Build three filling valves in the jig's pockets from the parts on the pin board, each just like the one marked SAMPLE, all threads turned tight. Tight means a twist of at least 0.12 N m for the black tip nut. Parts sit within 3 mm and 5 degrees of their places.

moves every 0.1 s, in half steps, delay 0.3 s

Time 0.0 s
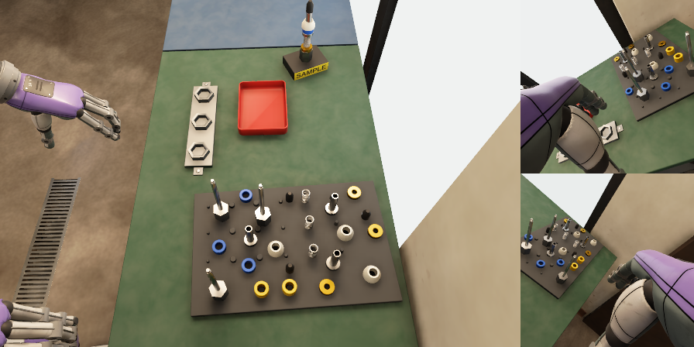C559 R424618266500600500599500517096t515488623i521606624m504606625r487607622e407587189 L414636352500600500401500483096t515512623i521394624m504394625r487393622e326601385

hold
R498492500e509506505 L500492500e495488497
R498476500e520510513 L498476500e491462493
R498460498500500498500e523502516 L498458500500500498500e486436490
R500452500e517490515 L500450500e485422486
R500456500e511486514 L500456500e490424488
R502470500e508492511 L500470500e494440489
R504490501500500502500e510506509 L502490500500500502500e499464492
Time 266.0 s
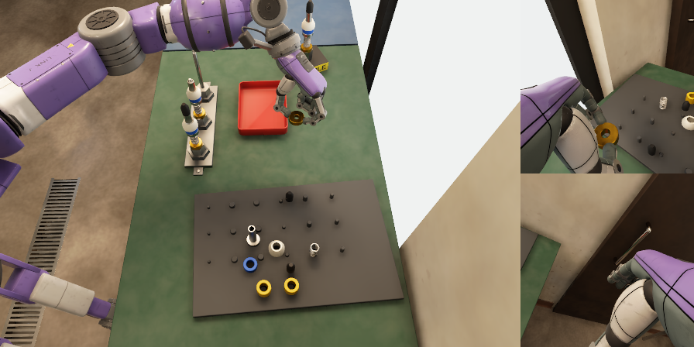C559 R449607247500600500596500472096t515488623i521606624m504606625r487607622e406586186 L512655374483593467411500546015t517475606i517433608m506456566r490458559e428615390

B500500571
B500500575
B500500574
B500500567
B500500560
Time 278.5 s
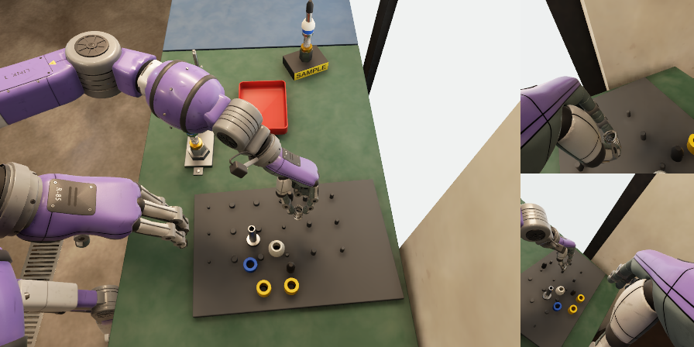C559 R456607294500600500598500518096t515488623i521606624m504606625r487607622e446586221 L512674336503594466400503500006t515468625i516439626m507455565r490458557e419622386

L445474596
L447474596
L447472596e432486540
L447472594e435486533
L446470598e436488529
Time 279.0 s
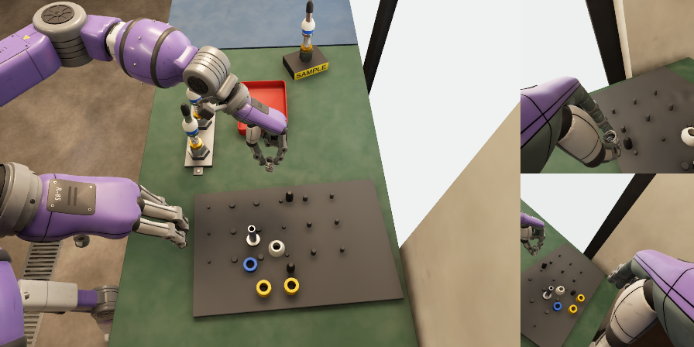C559 R456607294500600500598500518096t515488623i521606624m504606625r487607622e446586221 L497667361503594466400503500006t515468625i516439626m507455565r490458557e401619402

L446470598e439490524
L447472596e444492520
L449468596e448492515
L449470594e455492512
L447470594e459490509
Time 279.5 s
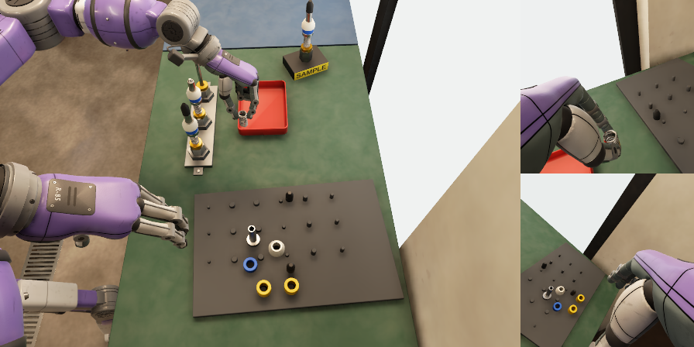C559 R456607294500600500598500518096t515488623i521606624m504606625r487607622e446587221 L483659386503594466400503500006t515468625i516439626m507455565r490458557e384616411

L445470596
L447470596
L446476598
L449480592
L450486590
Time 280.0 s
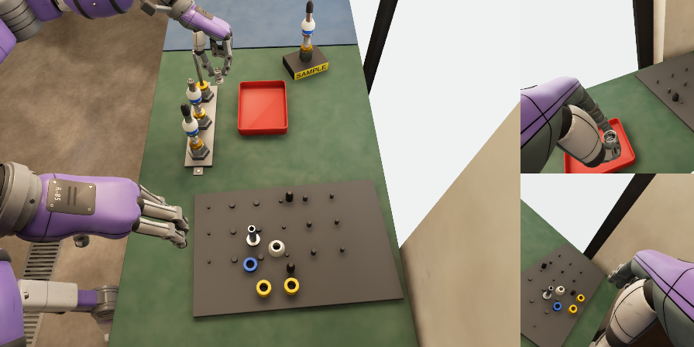C559 R456607294500600500598500518096t515488623i521606624m504606625r487607622e446586221 L469651411503594466400503500006t515468625i516439626m507455565r490458557e372614414

L460492574
L472496551
L483500531
L491500518
L495500509
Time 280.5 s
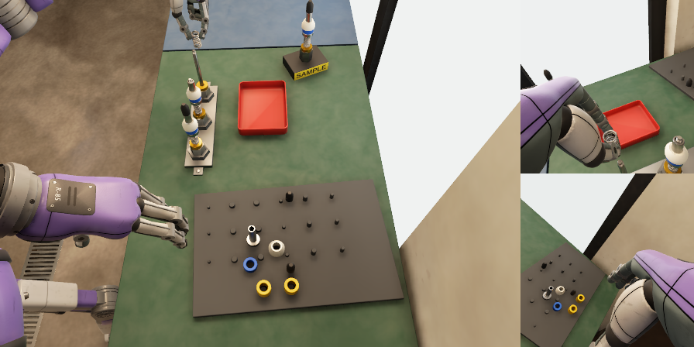C559 R456607294500600500598500518096t515488623i521606624m504606625r487607622e446586221 L456646435503594465400503500006t515468625i516439626m507455565r490458557e370613414

hold
hold
hold
hold
L501500492
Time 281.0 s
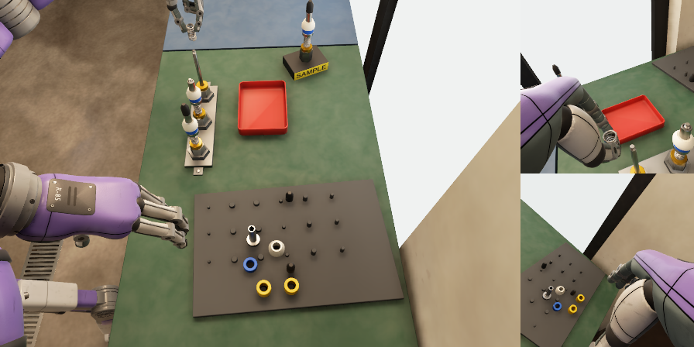C559 R456607294500600500598500518096t515488623i521606624m504606625r487607622e446586221 L453646440502594466400502500006t515468625i516439626m507455565r490458557e371613414

L501502484
L500502478
L500502476
L501504480t501492498
L501506484
L501512492
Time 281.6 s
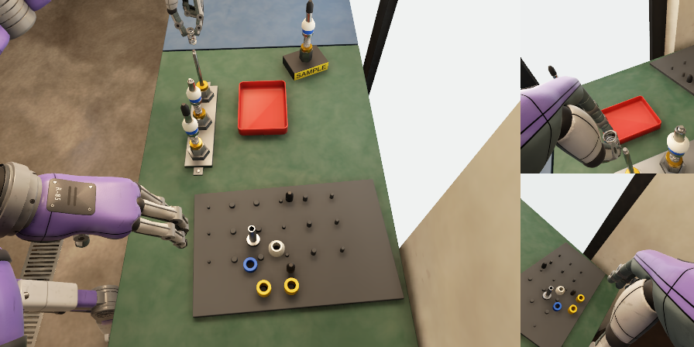C559 R456607294500600500598500518096t515488623i521606624m504606625r487607622e446586221 L454647435502594466400502500006t515468625i516439626m507455565r490458557e367613415

L500516498
L500520500
L500522500
L500528500
L500534500
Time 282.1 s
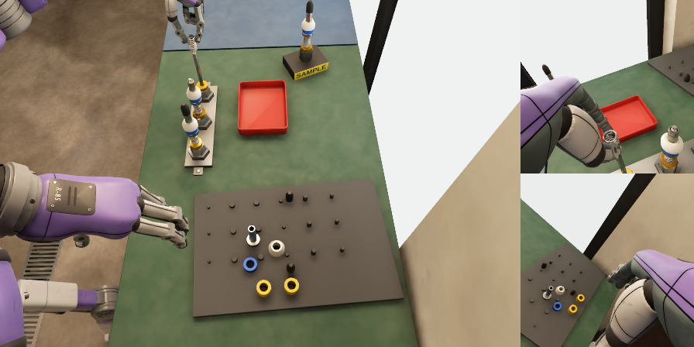C559 R456607294500600500598500518096t515488623i521606624m504606625r487607622e446586221 L454650433502594466400502500006t516468625i516439626m507455565r490458557e366614415

L500550500
L500562500
L500570500
L500568500e504508499
L500566500
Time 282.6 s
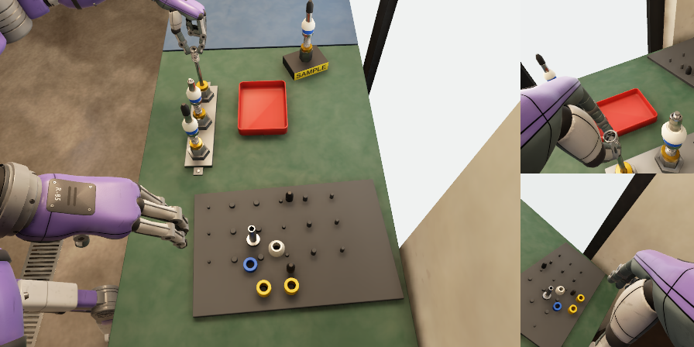C559 R456607294500600500598500518096t515488623i521606624m504606625r487607622e446586221 L454660433502594466400502500006t516468625i516439626m507455565r490458557e365616415

L500556500
L498544500
L500528500
L500512500
hold
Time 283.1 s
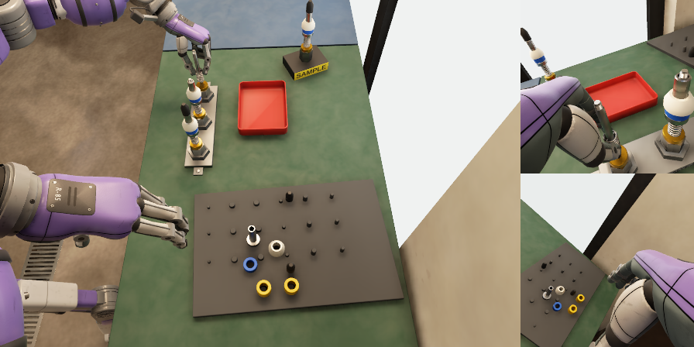C559 R456607294500600500598500518096t515488623i521606624m504606625r487607622e446586221 L454677433502594466400502500006t516468625i516439626m507455565r490458557e367620414

L500500500
hold
Lt501494498i501506498
Lt500498500i500502500
L500500500500498500500t500501500i500499500
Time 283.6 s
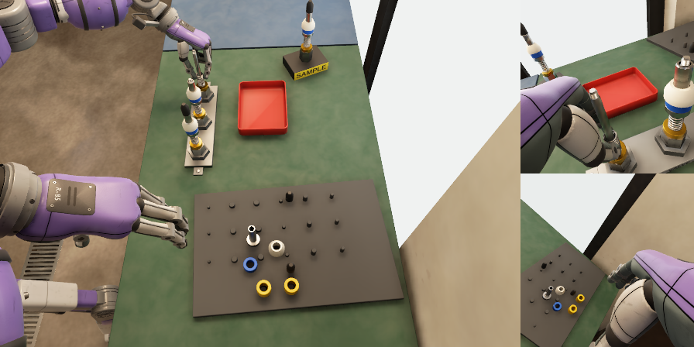C559 R456607294500600500598500518096t515488623i521606624m504606625r487607622e446586221 L454679433502594466400503500006t516468625i516439626m507455565r490458557e367620414

Lt500501500i500499500
L500496500t500502500i500498500
L500478500t500502500i500497500
L500454500500502500500t500505500i500494500m500500502r500500501
L500424500t499505500i499493500m500502504r500501505
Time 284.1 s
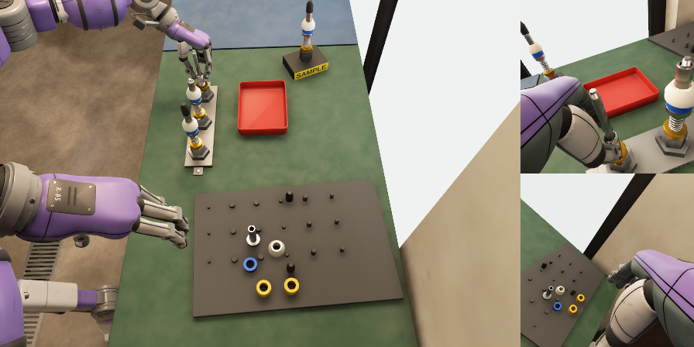C559 R456607294500600500598500518096t515488623i521606624m504606625r487607622e446586221 L454679433503594466400502499009t516470625i516438626m507455565r490458557e367620414

L500404500m500501503
L500410500i500498500m500502505r500501505
L501426494r500501504
L508448476m500501504
L515462457r500500502
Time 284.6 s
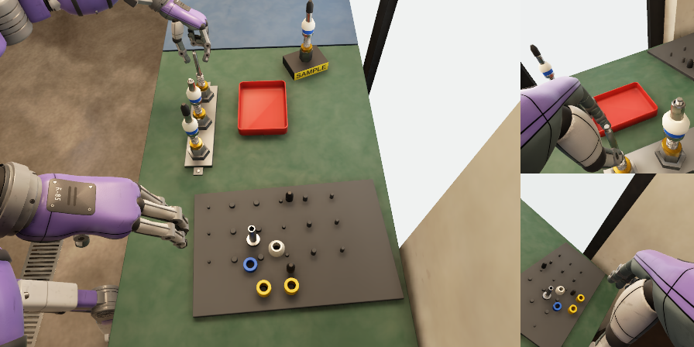C559 R456607294500600500598500518096t515488623i521606624m504606625r487607622e446586221 L454662433503594466400503500017t515475625i515430626m507456568r490459562e365617415

L526480427m500499502
L533492405
L537504394
L538510390m499499501e510496500
L538516390
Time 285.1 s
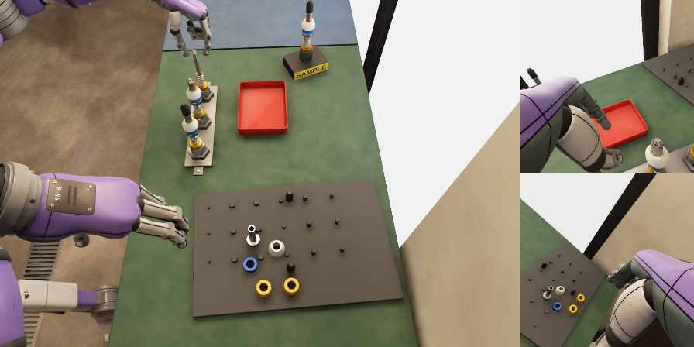C559 R456607294500600500598500518096t515488623i521606624m504606625r487607622e446586221 L458651422502594466400502500017t515476625i516430626m507457573r490459566e364614415

L538518390i499500499
L539522392
L538524390
L538528390
L537530394e557508486
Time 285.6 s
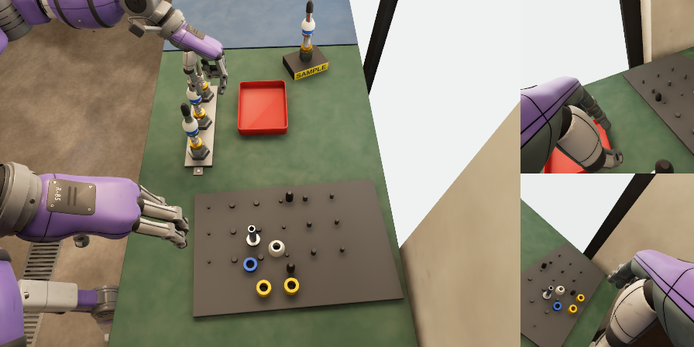C559 R456607294500600500598500518096t515488623i521606624m504606625r487607622e446586221 L468654393502594466400502500018t515476625i515430625m506456574r490459566e367614415

L537532394e560506484
L537536394e565510479
L535540397e567514475
L535540397
L534540401
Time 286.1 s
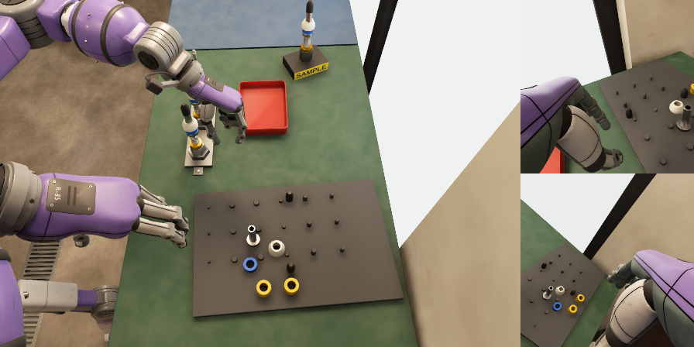C559 R456607294500600500598500518096t515488623i521606624m504606625r487607622e446586221 L477662365502594466400502500018t515476625i515430625m506456574r490459566e381616412

L533536407
L524526429
L516516453
L510508474
L506504485
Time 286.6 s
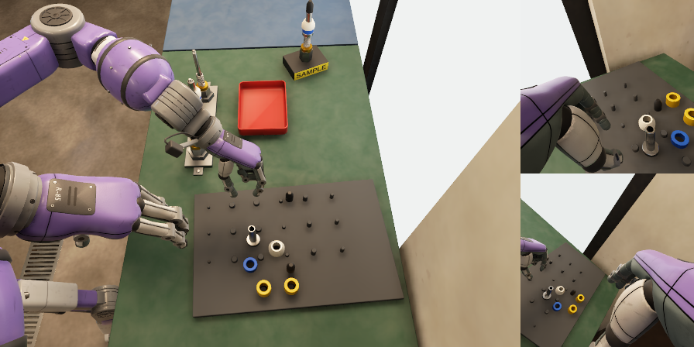C559 R456607294500600500598500518096t515488623i521606624m504606625r487607622e446586221 L486672339502594466400502500018t515476625i515430625m506456574r490459566e399622403

hold
hold
hold
L502510488
L502520473
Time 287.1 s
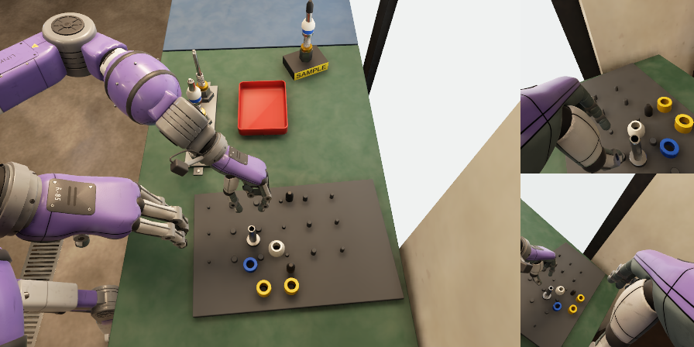C559 R456607294500600500598500518096t515488623i521606624m504606625r487607622e446586221 L488674334502594466400502500018t515476625i515430625m506456574r490459566e405624399

L500532462e519512483
L500540464
L500544476
L500546490
L500538498
L500528500
